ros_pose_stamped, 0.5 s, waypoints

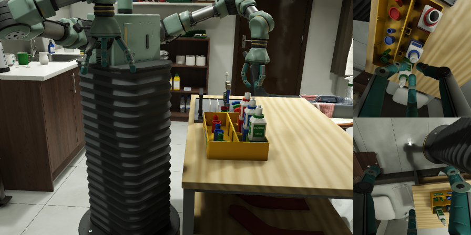R 339 -345 367, 0 0 -100, 0 100 0, 142, tips 0 -82 147, 71 41 147, -71 41 147. L 547 228 254, 0 -8 -100, -2 100 -8, 22, tips 0 19 147, 17 -10 147, -17 -10 147. Base. Camera 1130 -933 525, -62 72 -31, 75 66 1
right_pose: {position: {x: 0.3387, y: -0.3451, z: 0.3674}, orientation: {x: 0.000, y: -1.000, z: 0.000, w: 0.001}}
right_gripper: {position: 0.1421}
right_thumb: {thumb_x: 0.0000, thumb_y: -0.0818, thumb_z: 0.1467}
right_index: {index_x: 0.0707, index_y: 0.0408, index_z: 0.1467}
right_middle: {middle_x: -0.0707, middle_y: 0.0408, middle_z: 0.1467}
left_pose: {position: {x: 0.5468, y: 0.2276, z: 0.2536}, orientation: {x: -0.011, y: 0.999, z: -0.038, w: 0.001}}
left_gripper: {position: 0.0223}
left_thumb: {thumb_x: 0.0000, thumb_y: 0.0188, thumb_z: 0.1470}
left_index: {index_x: 0.0167, index_y: -0.0097, index_z: 0.1468}
left_middle: {middle_x: -0.0167, middle_y: -0.0095, middle_z: 0.1467}
base: {forward: 0.0000, left: 0.0000, turn_left: 0.000}

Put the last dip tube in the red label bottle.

right_pose: {position: {x: 0.3390, y: -0.3446, z: 0.3841}, orientation: {x: 0.000, y: -1.000, z: -0.001, w: 0.001}}
left_pose: {position: {x: 0.5472, y: 0.2281, z: 0.2704}, orientation: {x: -0.011, y: 0.999, z: -0.037, w: 0.001}}
left_gripper: {position: 0.0224}
left_thumb: {thumb_x: 0.0000, thumb_y: 0.0188, thumb_z: 0.1468}
left_index: {index_x: 0.0163, index_y: -0.0097, index_z: 0.1468}
left_middle: {middle_x: -0.0162, middle_y: -0.0092, middle_z: 0.1468}
base: {forward: 0.0002, left: -0.0001, turn_left: 0.000}
